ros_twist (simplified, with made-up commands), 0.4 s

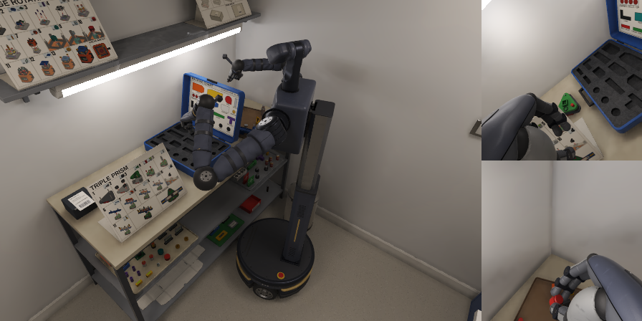R 533 -525 317, 52 -8 -85, -14 -99 1, 6, tips 15 35 124, 24 56 125, 7 56 125, -10 43 56, -22 42 51. L 437 202 386, 0 0 -100, -94 34 0, 21, tips 15 -29 125, 24 -65 125, 7 -65 125, -10 -41 66, -21 -39 60. Base. Camera -131 1249 1192, 24 -73 -64, -95 -32 2

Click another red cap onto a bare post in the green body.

right_twist: {linear: {x: 0.107, y: 0.186, z: 0.189}, angular: {x: -0.18, y: -0.24, z: 0.75}}
right_gripper: {position: 0.000}
right_thumb: {thumb_x: 0.000, thumb_y: 0.000, thumb_z: 0.000}
right_index: {index_x: 0.000, index_y: 0.000, index_z: 0.000}
right_middle: {middle_x: 0.000, middle_y: 0.000, middle_z: 0.000}
right_ring: {ring_x: 0.000, ring_y: 0.000, ring_z: 0.000}
right_little: {little_x: 0.000, little_y: 0.000, little_z: 0.000}
left_twist: {linear: {x: 0.000, y: 0.000, z: 0.000}, angular: {x: 0.00, y: 0.00, z: 0.00}}
left_gripper: {position: 0.022}
left_thumb: {thumb_x: 0.000, thumb_y: 0.000, thumb_z: 0.000}
left_index: {index_x: 0.000, index_y: 0.000, index_z: 0.000}
left_middle: {middle_x: 0.000, middle_y: 0.000, middle_z: 0.000}
left_ring: {ring_x: 0.000, ring_y: 0.000, ring_z: 0.000}
left_little: {little_x: 0.000, little_y: 0.000, little_z: 0.000}
cmd_vel: {linear: {x: 0.000, y: 0.000}, angular: {z: 0.000}}
